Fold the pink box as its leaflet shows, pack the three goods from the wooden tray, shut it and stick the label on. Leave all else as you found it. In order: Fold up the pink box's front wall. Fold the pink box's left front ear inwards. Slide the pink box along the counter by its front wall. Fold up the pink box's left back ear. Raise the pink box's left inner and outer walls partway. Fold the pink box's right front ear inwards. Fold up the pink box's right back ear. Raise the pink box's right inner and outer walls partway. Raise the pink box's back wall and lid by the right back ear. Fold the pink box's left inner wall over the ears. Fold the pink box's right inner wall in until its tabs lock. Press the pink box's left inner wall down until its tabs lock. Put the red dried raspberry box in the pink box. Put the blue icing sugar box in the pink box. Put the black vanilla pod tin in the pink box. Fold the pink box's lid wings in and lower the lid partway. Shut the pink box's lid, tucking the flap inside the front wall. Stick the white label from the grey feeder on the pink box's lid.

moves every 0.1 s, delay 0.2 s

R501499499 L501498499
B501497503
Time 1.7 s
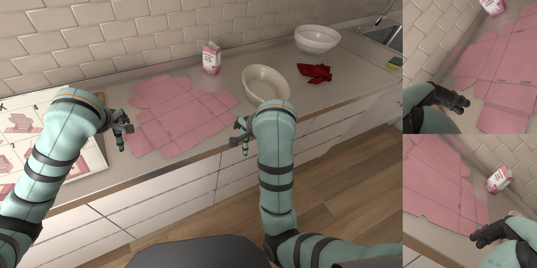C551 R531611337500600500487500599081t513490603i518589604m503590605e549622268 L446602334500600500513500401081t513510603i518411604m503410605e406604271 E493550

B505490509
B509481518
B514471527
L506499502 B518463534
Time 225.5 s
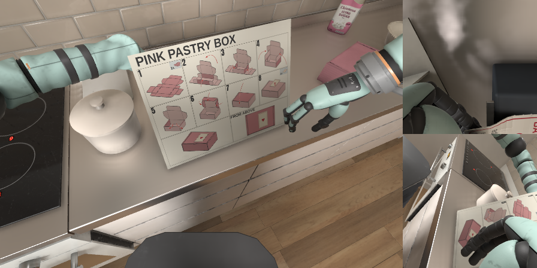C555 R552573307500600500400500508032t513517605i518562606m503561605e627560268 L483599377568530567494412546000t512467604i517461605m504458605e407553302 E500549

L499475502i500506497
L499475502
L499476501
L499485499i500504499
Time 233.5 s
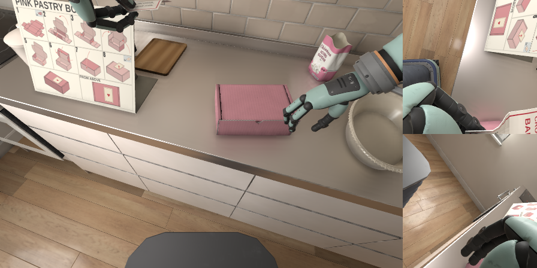C555 R552573309500600500400500508032t513517605i518562606m503561605e627560269 L470535340560544566534410529000t513468604i518461605m503458604e393509280 E500549

R509508543503499500500 L552528500500499502500t503489497m500502500
R508508541503499500500e484511520 L551527498500499502500t503488496i498509496m500502499e543500526
R507507541503499499500e482510521 L550527496e547501524
R507506541504499499500e481507522 L549527496501499501500
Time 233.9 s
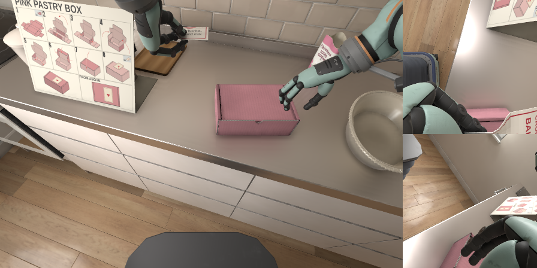C555 R555577327500600503400500506032t513517605i518562606m503561605e622563276 L493548340558547567536412530000t513468604i518462604m503458605e407509292 E500549

R507506541504499500500e480506521 L549528498501498501500i501510495
R507507542503499500500e478504522 L549528499500498502500
R507507542503500499500e476501523 L549528498
R507507541504500499500 L547529499500499501500i498506497
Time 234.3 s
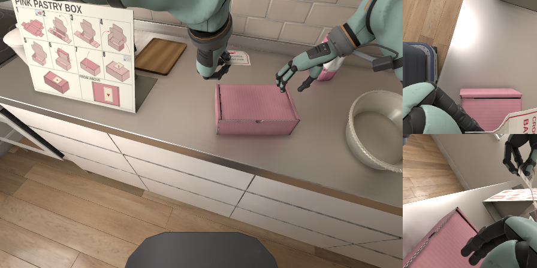C555 R559581346499600506400499504032t513517605i518562606m503561605e614567285 L515561340555548568538413531000t512468604i518462604m503458605e429511302 E500549

R506506538504499499500 L543530500501499501500i497505498
R503503523 L533531502
L523531504500500500500i497507497
L515532505499500500500
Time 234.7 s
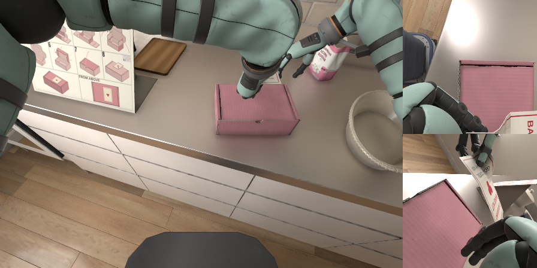C555 R562585363500600509400499503032t513517605i518562606m503561605e603566295 L535575341553549569540414532000t513467604i519461605m503458605e452518306 E500549

L509530506i498509496
R499498499 L504518504
L500506501
Lt502493498i496503499m501501500
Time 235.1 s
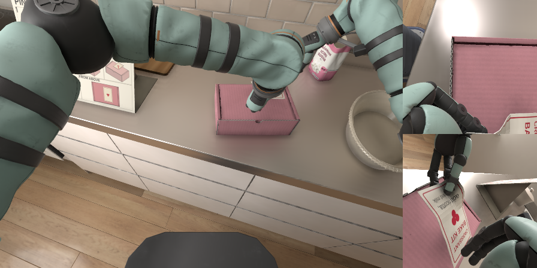C555 R562585364500599510400500503032t513517605i518562606m503561605e602565296 L542589344552551569540414533000t513467604i520462604m503458605e461529307 E500549

hold
Li496504498
Li498506497m500502499
hold
